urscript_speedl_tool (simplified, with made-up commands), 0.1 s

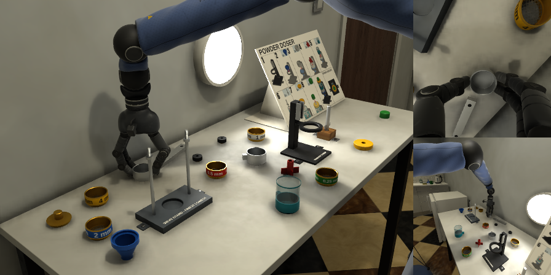R -190 571 1084, 0 100 0, -99 0 17, 48, tips 0 -35 176, 15 35 178, -15 36 178. Base. Camera 604, -1 41 91, 100 2 0

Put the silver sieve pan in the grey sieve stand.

speedl(in_tool([0.000, 0.001, -0.039, 0.00, 0.00, 0.00]), a=5)
rq_move(199)
set_thumb([0.000, 0.000, 0.000])
set_index([0.000, 0.000, 0.000])
set_middle([0.000, 0.000, 0.000])
set_base([0.000, 0.000, 0.00])
